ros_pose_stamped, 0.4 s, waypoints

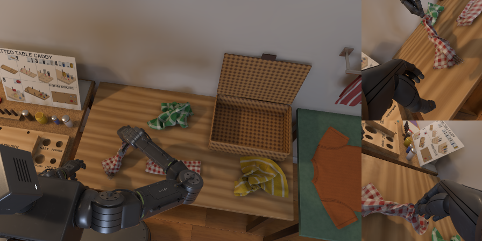R 446 -109 150, -1 0 -100, 63 77 0, 0, tips 13 39 105, 18 43 106, 3 39 106, -10 38 102, -23 40 92. L 276 71 101, 0 0 -100, -96 27 -1, 49, tips 13 -9 104, 17 -70 105, 3 -70 106, -10 -70 102, -23 -72 92. Base. Camera -51 -435 1420, 45 6 -89, 15 -99 1
right_pose: {position: {x: 0.4456, y: -0.1086, z: 0.1497}, orientation: {x: -0.336, y: -0.942, z: 0.001, w: 0.003}}
right_gripper: {position: 0.0000}
right_thumb: {thumb_x: 0.0130, thumb_y: 0.0386, thumb_z: 0.1049}
right_index: {index_x: 0.0181, index_y: 0.0433, index_z: 0.1058}
right_middle: {middle_x: 0.0033, middle_y: 0.0391, middle_z: 0.1058}
right_ring: {ring_x: -0.0104, ring_y: 0.0385, ring_z: 0.1023}
right_little: {little_x: -0.0233, little_y: 0.0396, little_z: 0.0920}
left_pose: {position: {x: 0.2762, y: 0.0711, z: 0.1009}, orientation: {x: -0.605, y: 0.796, z: -0.003, w: 0.001}}
left_gripper: {position: 0.0488}
left_thumb: {thumb_x: 0.0128, thumb_y: -0.0088, thumb_z: 0.1044}
left_index: {index_x: 0.0174, index_y: -0.0703, index_z: 0.1050}
left_middle: {middle_x: 0.0031, middle_y: -0.0700, middle_z: 0.1057}
left_ring: {ring_x: -0.0104, ring_y: -0.0703, ring_z: 0.1021}
left_little: {little_x: -0.0229, little_y: -0.0717, little_z: 0.0915}
base: {forward: 0.0000, left: 0.0000, turn_left: 0.000}

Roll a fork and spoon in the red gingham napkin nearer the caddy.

right_pose: {position: {x: 0.4475, y: -0.1087, z: 0.1508}, orientation: {x: -0.340, y: -0.941, z: 0.001, w: 0.004}}
right_thumb: {thumb_x: 0.0139, thumb_y: 0.0539, thumb_z: 0.0992}
right_index: {index_x: 0.0167, index_y: 0.0332, index_z: 0.1016}
right_middle: {middle_x: 0.0040, middle_y: 0.0341, middle_z: 0.1030}
right_little: {little_x: -0.0232, little_y: 0.0395, little_z: 0.0920}
left_pose: {position: {x: 0.2761, y: 0.0711, z: 0.1009}, orientation: {x: -0.605, y: 0.796, z: -0.003, w: 0.001}}
left_gripper: {position: 0.0490}
left_thumb: {thumb_x: 0.0127, thumb_y: -0.0088, thumb_z: 0.1044}
left_index: {index_x: 0.0172, index_y: -0.0698, index_z: 0.1051}
left_middle: {middle_x: 0.0031, middle_y: -0.0696, middle_z: 0.1055}
left_ring: {ring_x: -0.0105, ring_y: -0.0702, ring_z: 0.1019}
left_little: {little_x: -0.0227, little_y: -0.0716, little_z: 0.0918}
base: {forward: -0.0001, left: -0.0001, turn_left: 0.000}
